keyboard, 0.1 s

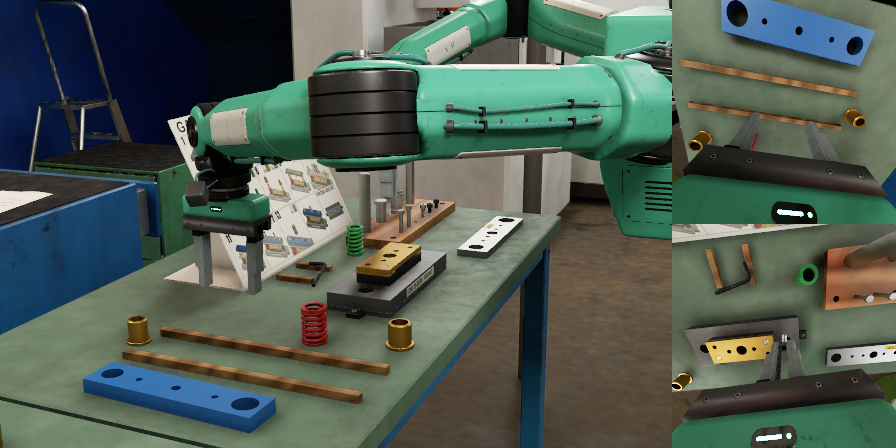R 85 366 1566, 1 100 1, 37 -1 93, 10. L -156 392 1159, -1 100 0, -90 -1 43, 68. Base. Camera 513, -1 26 96, 100 3 0

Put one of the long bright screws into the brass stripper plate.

R> a7 f4 s26 q7 x10
